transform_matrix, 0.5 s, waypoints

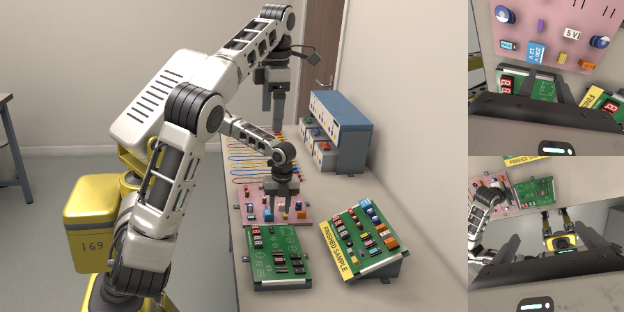R 338 52 477, 0 0 -100, 0 -100 0, 110. L 431 259 60, 0 0 -100, 100 -5 0, 39. Base. Camera 149 -753 793, 11 88 -46, 99 -12 1
right matrix: 1.000 0.000 0.000 0.338 0.000 -1.000 0.001 0.052 0.000 -0.001 -1.000 0.477; gripper: 0.110
left matrix: 0.047 0.999 0.002 0.431 0.999 -0.047 -0.002 0.259 -0.002 0.002 -1.000 0.060; gripper: 0.039
base: 0.000 0.000 0.000

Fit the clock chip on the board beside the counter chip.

right matrix: 1.000 0.000 0.000 0.337 0.000 -1.000 0.001 0.052 0.000 -0.001 -1.000 0.476
left matrix: 0.047 0.999 0.002 0.466 0.999 -0.047 0.002 0.424 0.003 0.002 -1.000 0.050
